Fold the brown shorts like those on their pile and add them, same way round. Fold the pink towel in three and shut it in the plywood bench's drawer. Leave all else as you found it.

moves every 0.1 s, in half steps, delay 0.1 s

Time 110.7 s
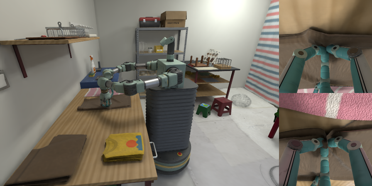C523 R425642566503599485594493467005t500490642i508507642m489504643e472578627 L429642518498599514420507440000t500511644i503495643m493495645e488580468

R501510512 Lm525516478
hold
Rt500515491m525489482
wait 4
R501508512
R502508510 L505506496m525516479
L504506497t500482489i480514483m524515480
Lt500485491i483512486m521513484
R501506507 L503504499t500489494i488510491m516511489
Lt500490495i490509492m514510490
L503502499t500493497i494506496m510507494
R501504507 L503500499t500501500i504500501m499501499
L503500499t500506502i511496503m493497501
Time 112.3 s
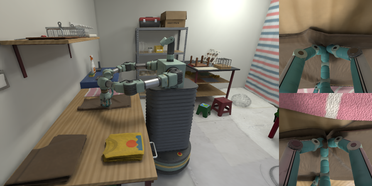C523 R425642566503599485594493467005t500490642i508507642m489504643e472578627 L429642518498599514420507440002t500511645i504496643m493495645e488579468

R502502505 L503498499t500507502i512495503m492496501
R502500505 L503496499t500510503i514494504m490495502
L501494498t500510503i513495503m491496502
R501498503 L501492498t500512502i514495502m494497501
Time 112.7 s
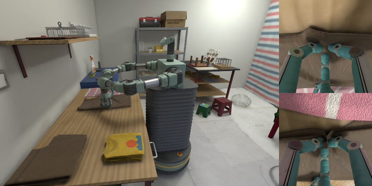C523 R425642566503599486594493467005t500490642i508507642m489503643e472578627 L429641518498599514420507440020t500517646i514491646m483490646e488579468

R501496503 L501488498t500511501i513495501
R501494503 L503484499t500512501i513495501m497498500
R503492504 L504482497t500510500i510495500m497498499
R503490504 L504480497t500509500i508496500m496498500
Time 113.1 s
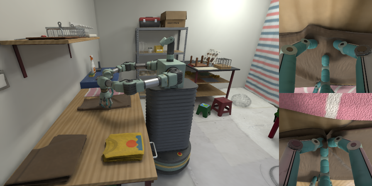C523 R425642566503599486594492467005t500490642i508507642m490503643e471577627 L429640518498599514420507440042t500531647i528485647m478488647e488578468

R504488502 L503480499t500502500i501498500m494497500
R502488501 L503480499t500498500i497500500
R503488499 L503484499t500500499i498500500m494497500
R503490499 L503486499
